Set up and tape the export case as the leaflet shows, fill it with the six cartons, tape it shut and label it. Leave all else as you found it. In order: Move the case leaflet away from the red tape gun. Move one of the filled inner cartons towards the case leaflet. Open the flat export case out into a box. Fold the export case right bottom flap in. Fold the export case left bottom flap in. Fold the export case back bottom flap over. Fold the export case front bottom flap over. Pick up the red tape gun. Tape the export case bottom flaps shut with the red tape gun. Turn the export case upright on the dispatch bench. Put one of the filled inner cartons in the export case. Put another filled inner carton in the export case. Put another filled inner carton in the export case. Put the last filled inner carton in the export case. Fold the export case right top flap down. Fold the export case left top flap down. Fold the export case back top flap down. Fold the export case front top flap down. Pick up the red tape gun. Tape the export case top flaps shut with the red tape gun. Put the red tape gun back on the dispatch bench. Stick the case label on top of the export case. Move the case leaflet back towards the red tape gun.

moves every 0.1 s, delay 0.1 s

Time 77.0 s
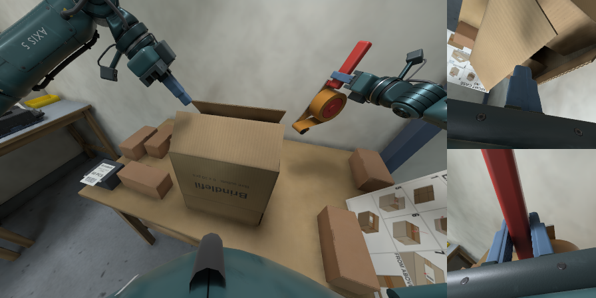C541 R593534383471500596591531527022e631539258 L478539339555584504492500600000e399528293 E496541

B503537465
B503538465
B503539464
B503540463
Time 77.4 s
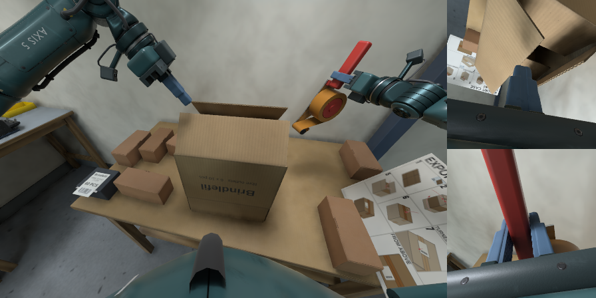C541 R593534383471500596591531527022e631539258 L478539339555584504492500600000e399528293 E496541

B503540462
B503540462
B503541462
B503540463
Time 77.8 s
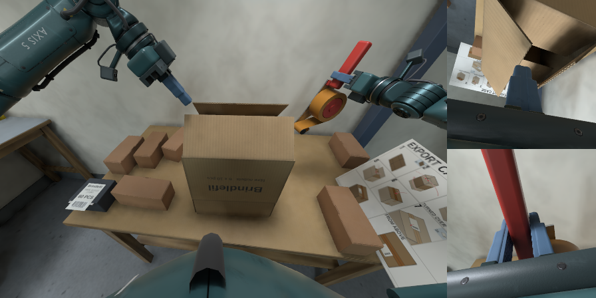C541 R593534383471500596591531527022e631539258 L478539339555584504492500600000e399528293 E496541

B503540463
B503539463
B503538464
B503538465
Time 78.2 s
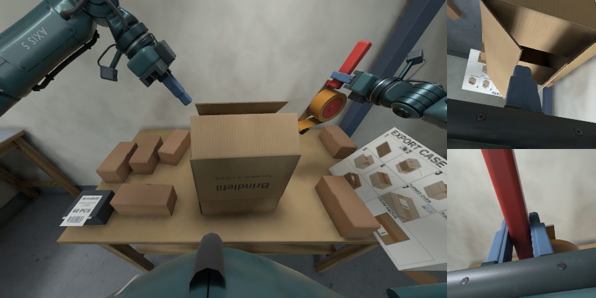C541 R593534383471500596591531527022e631539258 L478539339555584504492500600000e399528293 E496541

B503536466
B502535467
B502533469
B502530472
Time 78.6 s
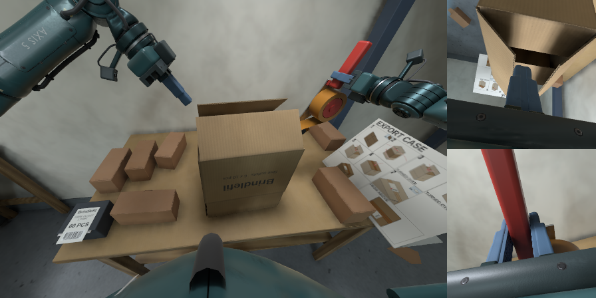C541 R593534383471500596591531527022e631539258 L478539339555584504492500600000e399528293 E496541

B502528474
B502526476
B502523478
B501520481
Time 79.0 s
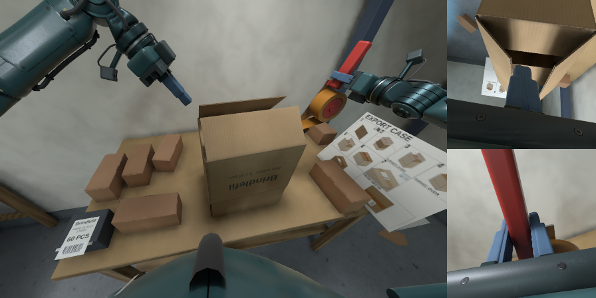C541 R593534383471500596591531527022e631539257 L478539339555584504492500600000e398528294 E496541

B501518484
B501515486
B501512489
B500509492
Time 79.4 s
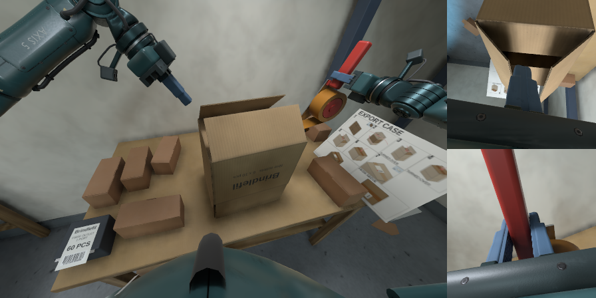C541 R593534383471500596591531527022e631539258 L478539339555584504492500600000e399528293 E496541

B500505495
hold
hold
hold
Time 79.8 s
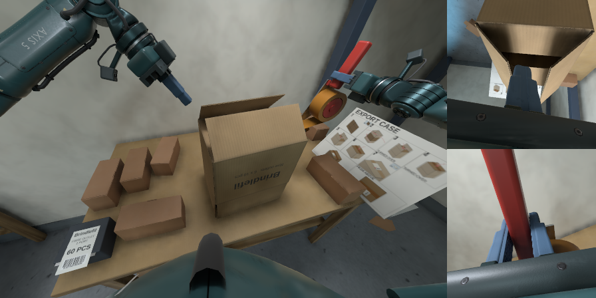C541 R593534383471500596591531527022e632539258 L479539339555584504492500600000e399528293 E496541

hold
hold
R498500502 L519496511501494496540
R496501504 L538493522502488491540
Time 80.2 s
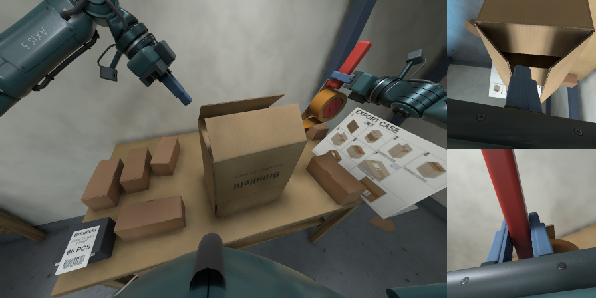C541 R593534383471500596591531527022e631539258 L478539339555584504492500600000e399528293 E496541

R496502505 L546492527502486489540
R496502504 L543493526502486490540
R496500502 L527495516501491494540
L511497506501496497540
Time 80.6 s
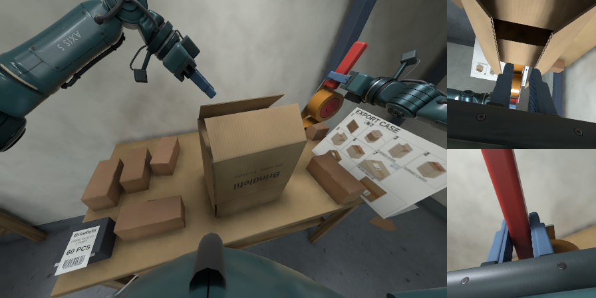C541 R591535385471500596591531527022e631540260 L495536349563576517474500597027e407528298 E496541

L500499501501499499540
L499500500500500499540
L500500500500500500540
L500500499500500500540
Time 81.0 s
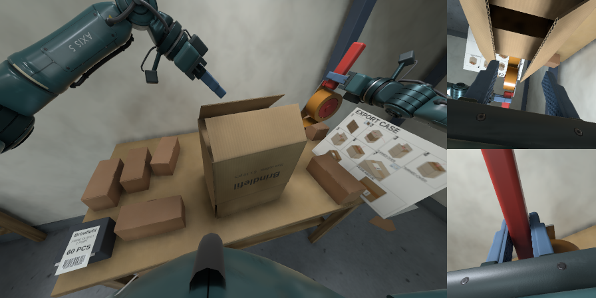C541 R591535385471500596591531527022e631540260 L498536351564574519471500596067e409528299 E496541

L500499499500500500539
hold
hold
hold
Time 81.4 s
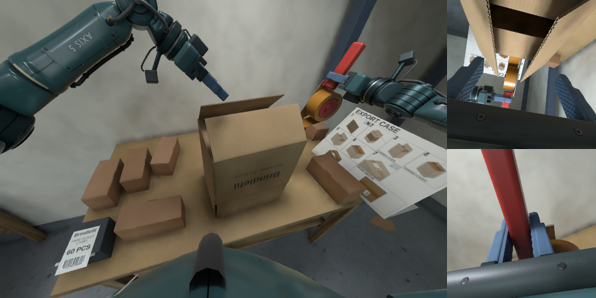C541 R591535385471500596591531527022e631540260 L498535351564574519471500596099e409528299 E496541

L500503499
L498518497
L495535496
L495541496
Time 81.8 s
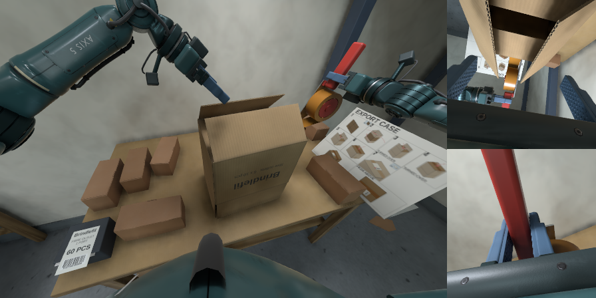C541 R591535385471500596591531527022e630540260 L498538351564574519471500596110e408529299 E496541

R498498499 L497540497500501500484
R491498493 L499536498
R483499487 L500536498
R480499488 L499535499
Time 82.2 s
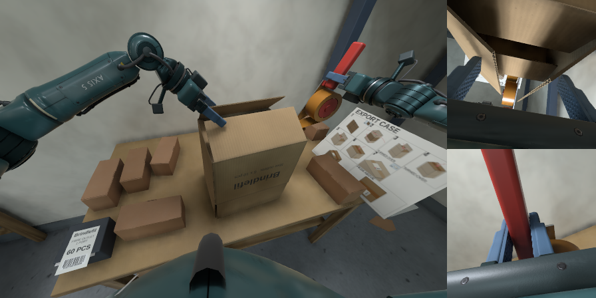C541 R589535384471500596591531527022e631541260 L497555349564574519472500596096e403538297 E496541

R482499492 L499533500
R484499495 L500522500
R484499496 L500512500
R484500496
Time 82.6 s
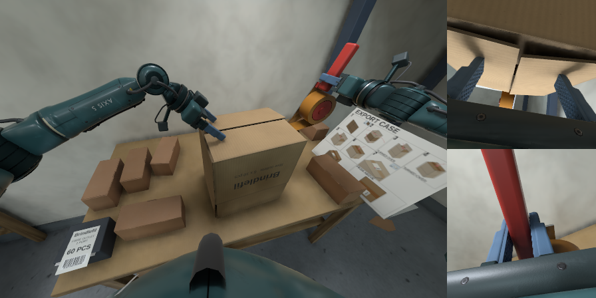C541 R582535380471500596591531527022e631542260 L497565349565574520472499596094e402544296 E496541

R486499497
R490500498
hold
hold
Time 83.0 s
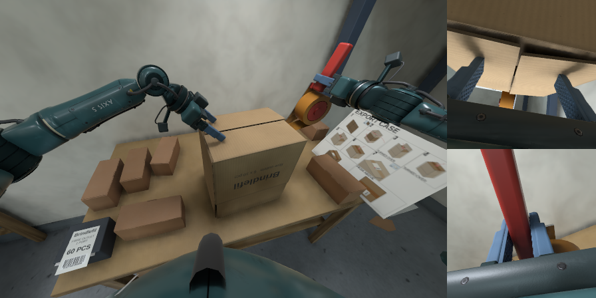C541 R577535378472500596592528527022e630543261 L496565349565574520472499596094e401544296 E496541

hold
R496499500 L500506500
R495498500
R493490499500499502500
R492482498500499501500 L500506500
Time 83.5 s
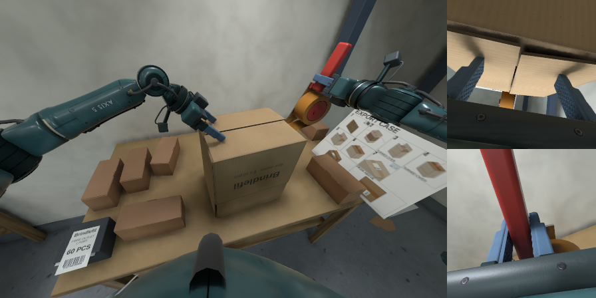C541 R576534378472500596592527527022e630543261 L496566349565574520472499596094e401544296 E496541

R491477498500500501500
R491476499500500501500
R491476499500499501500
R492475499500499501500
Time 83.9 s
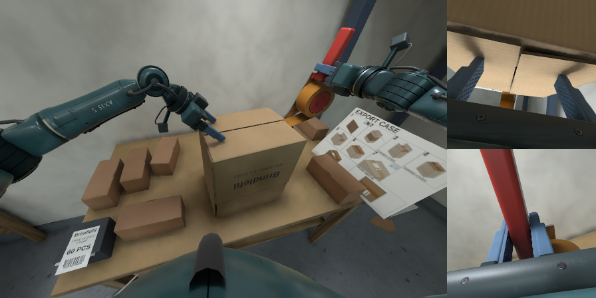C541 R574525378472500596594523527022e630541262 L496566349565574520472499596094e401544296 E496541

R493472498501499499500
R491470498501499496500
R484478496502500493500
R476489494503500491500
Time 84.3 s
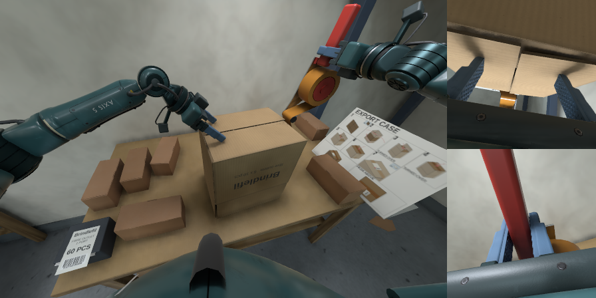C541 R571514377471500596594517528022e629538265 L497566349565574520472499596094e402544296 E496541

R472500493504500491500
R474505493503500492500
R484506496502500495500
R494503499
